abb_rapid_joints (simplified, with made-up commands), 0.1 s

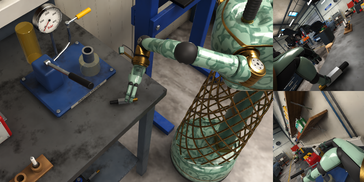R joints 158 70 52 112 -71 -19 93, 432 -144 367, 29 95 -8, 96 -28 9, 81, tips 13 -10 103, 18 89 104, 3 90 105. L joints 112 -1 46 75 85 103 -25, 472 169 53, 27 37 -89, -3 -92 -39, 48, tips 13 -6 105, 20 -66 105, 5 -66 105. Torso joints 666. Camera 489 828 1011, -4 -58 -82, -100 4 2
T_ROB_R: MoveAbsJ [157.9,69.7,52.3,112.2,-70.9,-18.5,92.9], v10, fine, tool0;
T_ROB_R: g_MoveTo 80.6;
T_ROB_R: Set_thumb [12.6,-10.3,103.3];
T_ROB_R: Set_index [17.8,89.0,104.3];
T_ROB_R: Set_middle [3.4,89.6,105.3];
T_ROB_L: MoveAbsJ [111.7,-1.4,45.8,75.5,85.3,102.9,-24.7], v10, fine, tool0;
T_ROB_L: g_MoveTo 47.5;
T_ROB_L: Set_thumb [13.2,-6.3,105.0];
T_ROB_L: Set_index [19.9,-66.4,105.2];
T_ROB_L: Set_middle [5.5,-66.5,105.3];
Set_torso [665.7];

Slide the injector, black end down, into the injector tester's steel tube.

T_ROB_R: MoveAbsJ [157.7,69.3,52.4,111.9,-70.7,-18.4,92.8], v20, fine, tool0;
T_ROB_L: MoveAbsJ [109.1,-7.2,42.4,66.8,91.8,103.4,-22.7], v400, fine, tool0;
T_ROB_L: g_MoveTo 42.2;
T_ROB_L: Set_thumb [13.1,-11.2,104.8];
T_ROB_L: Set_index [20.3,-66.1,105.8];
T_ROB_L: Set_middle [5.4,-66.1,105.3];
Set_torso [664.8];
